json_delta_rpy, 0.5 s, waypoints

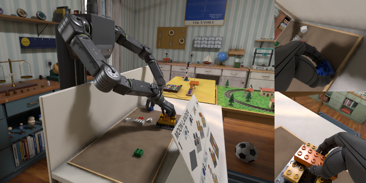R 521 51 75, -2 35 -94, 100 6 0, 26, tips 13 19 104, 19 58 105, 5 58 105, -9 36 47, -18 35 42. L 366 237 28, 0 0 -100, 41 91 0, 31, tips 13 -16 104, 20 -60 105, 6 -60 105, -9 -33 56, -18 -33 50. Base. Camera 643 -920 481, -30 91 -27, 95 32 3

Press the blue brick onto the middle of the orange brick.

{"right": {"position": {"x": -1.1, "y": -0.1, "z": -2.0}, "rotation": {"roll": -0.1, "pitch": 0.0, "yaw": 0.0}, "grip": 0.14, "thumb": {"thumb_x": 2.6, "thumb_y": 27.0, "thumb_z": -9.2}, "index": {"index_x": -1.3, "index_y": -13.8, "index_z": -4.0}, "middle": {"middle_x": -0.1, "middle_y": -11.7, "middle_z": -4.4}, "ring": {"ring_x": 0.3, "ring_y": -0.2, "ring_z": 0.1}, "little": {"little_x": 0.4, "little_y": 0.0, "little_z": -0.1}}, "left": {"position": {"x": 0.4, "y": -0.4, "z": -2.4}, "rotation": {"roll": 0.0, "pitch": -0.1, "yaw": 0.0}, "grip": 0.14, "thumb": {"thumb_x": 2.5, "thumb_y": -27.9, "thumb_z": -8.4}, "index": {"index_x": -1.8, "index_y": 14.0, "index_z": -4.1}, "middle": {"middle_x": -1.0, "middle_y": 14.0, "middle_z": -4.9}, "ring": {"ring_x": 0.0, "ring_y": 0.0, "ring_z": -2.0}, "little": {"little_x": 1.0, "little_y": 0.0, "little_z": -2.0}}, "base": {"forward": 0.3, "left": 0.0, "turn_left": 0.0}}
